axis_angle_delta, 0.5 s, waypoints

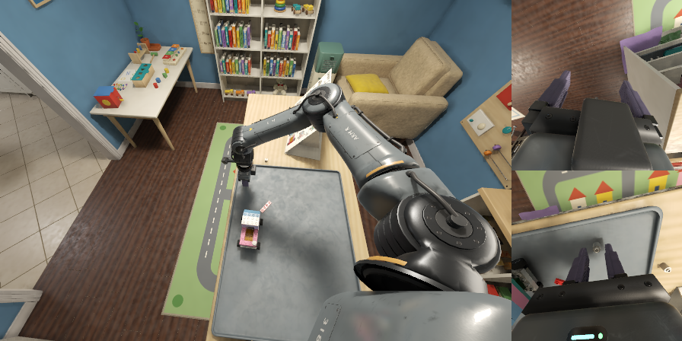R 489 -390 50, 0 0 -100, 50 -87 0, 31. L 207 611 97, 0 0 -100, 0 -100 0, 94. Base. Head -55 58. Camera 200 -57 832, 31 -44 -84, -82 -58 0

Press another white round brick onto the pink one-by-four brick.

right position: 0.0 0.0 -2.6; rotation: 0.98 0.11 -0.16 0.4; gripper: 0.0
left position: 0.0 0.0 -0.1
base: 0.0 0.0 0.0
head: 0.3 0.0
